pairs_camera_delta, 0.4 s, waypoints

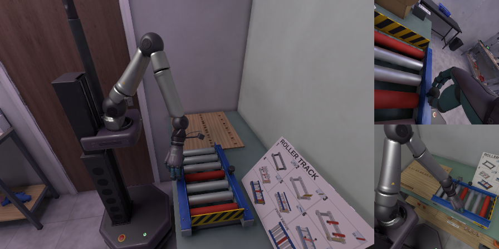R -40 228 817, 3 84 54, -26 53 -81, 27, tips 18 25 124, 24 66 125, 6 68 125, -10 43 56, -22 42 51. Base. Camera 745, -3 -84 -55

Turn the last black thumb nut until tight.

position x=-3 y=-2 z=+1 rotation rx=-0.9 ry=-21.0 rz=-13.7 grip=+11 thumb thumb_x=-3 thumb_y=-5 thumb_z=-1 index index_x=-1 index_y=+7 index_z=+0 middle middle_x=+0 middle_y=+5 middle_z=+0 ring ring_x=+0 ring_y=-1 ring_z=+6 little little_x=+0 little_y=-1 little_z=+3 | base forward=+0 left=+0 turn_left=+0.0
